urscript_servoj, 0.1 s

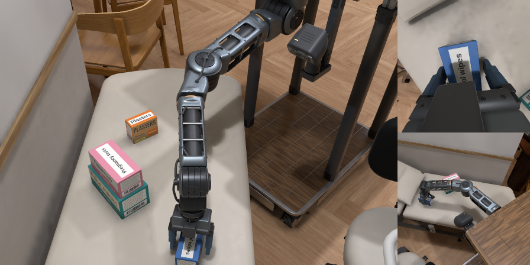R joints 2 86 -104 51 94 -67 13, 998 286 38, 14 9 -99, 60 -80 1, 86. Torso joints 68. Camera 1399 721 1004, -51 -52 -68, -72 69 1
servoj([0.0276, 1.5092, -1.8186, 0.8869, 1.6338, -1.1769, 0.2239])
rq_move(23)
set_torso([0.068])

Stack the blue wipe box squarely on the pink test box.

servoj([0.0195, 1.4872, -1.8125, 0.8659, 1.6229, -1.1646, 0.2144])
rq_move(31)
